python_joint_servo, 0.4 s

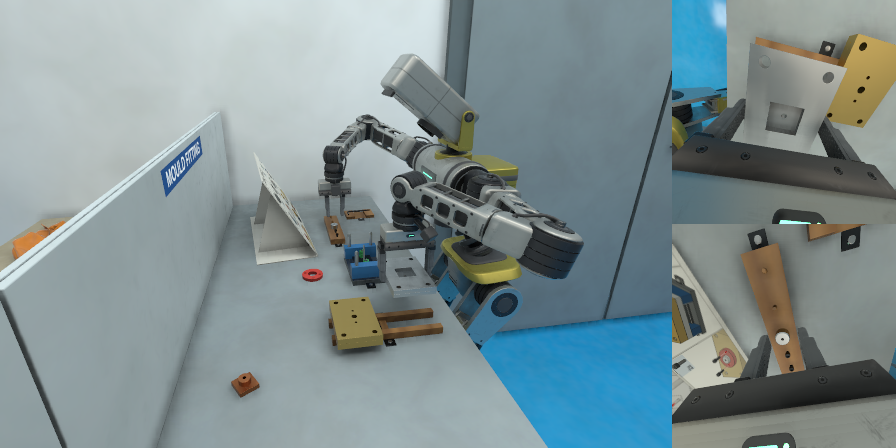R joints 120 62 -120 125 -81 79 -30, 356 -243 73, 1 0 -100, -100 1 -1, 39. L joints 95 85 -78 141 -77 100 -34, 266 293 114, 0 0 -100, 100 -1 0, 96. Torso joints 357. Base. Camera 524 1054 568, -12 -92 -38, -99 14 -3
right.servo_j([2.099, 1.074, -2.101, 2.183, -1.408, 1.387, -0.529])
right.gripper.move(0.039)
left.servo_j([1.654, 1.486, -1.369, 2.455, -1.347, 1.748, -0.589])
left.gripper.move(0.096)
torso.move(0.357)
base.move(0.000, 0.000, 0.000)

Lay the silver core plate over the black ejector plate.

right.servo_j([2.098, 1.076, -2.102, 2.184, -1.409, 1.386, -0.529])
left.servo_j([1.734, 1.094, -1.403, 2.411, -1.285, 1.725, -0.234])
left.gripper.move(0.086)
